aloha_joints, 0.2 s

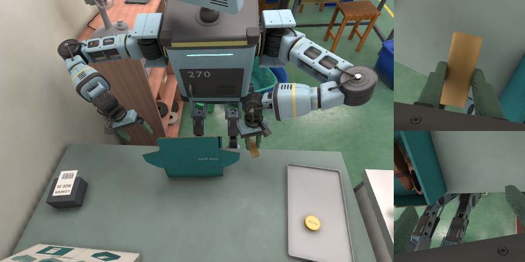R joints 95 87 -91 134 94 -65 41, 316 -307 507, 5 35 -94, 5 -94 -35, 110. L joints 111 42 -118 140 60 -78 120, 323 179 459, 23 6 -97, 28 -96 0, 32. Torso joints 479. Base. Camera 872 75 1280, -60 -13 -79, -10 99 -9
[1.929, 0.734, -2.054, 2.447, 1.046, -1.364, 2.091, 0.29, 1.660, 1.525, -1.588, 2.339, 1.637, -1.133, 0.718, 1.00, 0.479, 0.000, 0.000, 0.000]

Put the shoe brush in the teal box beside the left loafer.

[1.921, 0.597, -2.014, 2.412, 1.074, -1.360, 2.040, 0.00, 1.659, 1.525, -1.588, 2.338, 1.638, -1.133, 0.717, 1.00, 0.480, 0.000, 0.000, 0.000]
